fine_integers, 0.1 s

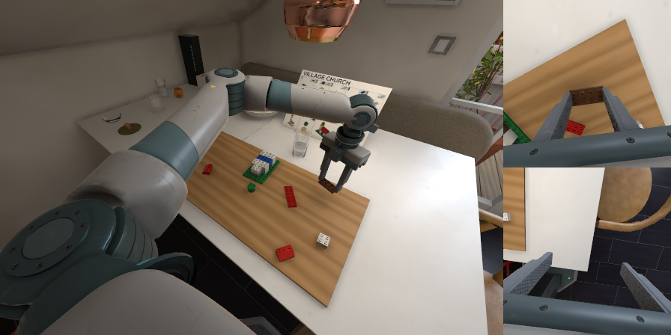R 420 -311 330, 0 0 -100, 0 -100 0, 128. L 627 113 92, 0 0 -100, -31 -95 0, 57. Base. Head 38 43. Camera 120 50 575, 57 45 -69, 62 -78 0
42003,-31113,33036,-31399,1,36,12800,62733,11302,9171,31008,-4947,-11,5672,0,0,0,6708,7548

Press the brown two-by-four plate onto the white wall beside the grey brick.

42002,-31114,33056,-31420,0,50,12800,61812,18480,10483,31243,-3182,-26,4664,2,-3,-2,6700,7548
